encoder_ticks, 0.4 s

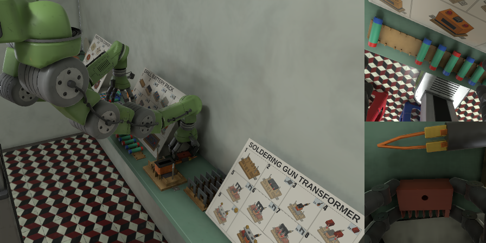R joints -23 36 17 34 155 101 -4, 599 53 20, 1 12 -99, -100 8 0, 54, tips 19 -35 146, 18 35 146, -18 35 147, -18 -35 146. L joints 26 -22 83 52 121 146 -152, 439 371 150, 0 0 -100, 39 -92 0, 126, tips 18 74 147, 18 -74 147, -18 -74 147, -18 74 147. Torso joints 743. Base. Camera -22 -911 787, 47 75 -47, 86 -51 6
1784,2463,2239,2433,3809,3197,2003,54,19,-35,146,18,35,146,-18,35,147,-18,-35,146,2342,1793,2989,2637,3430,3710,323,126,18,74,147,18,-74,147,-18,-74,147,-18,74,147,743,0,0,2048

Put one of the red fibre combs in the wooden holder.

1784,2446,2266,2447,3794,3229,1991,38,18,0,134,18,-13,125,-18,-13,124,-18,13,126,2342,1792,2989,2637,3430,3710,323,126,18,74,147,18,-74,147,-18,-74,147,-18,74,147,743,0,0,2048
